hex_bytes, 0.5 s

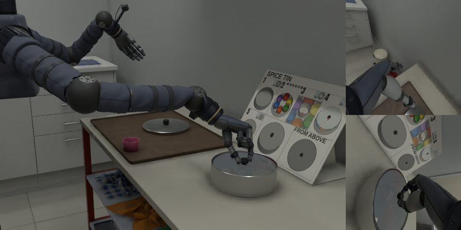R 204 424 1026, 23 87 -44, 95 -11 28, 8, tips 15 32 124, 16 64 125, 6 45 63, -10 43 56, -22 42 51. L -139 212 1744, 74 65 -17, 4 -29 -96, 96, tips 15 12 123, 21 -106 124, 4 -106 125, -13 -107 122, -28 -104 102. Base. Camera 501, 0 28 96, 100 0 0

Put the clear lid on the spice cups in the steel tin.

8657EC8A67F47FC807ECB7F276E8227EC891825800800800800800800800800800800800800800800800000800800800800800800800800800800800800800800800800800800
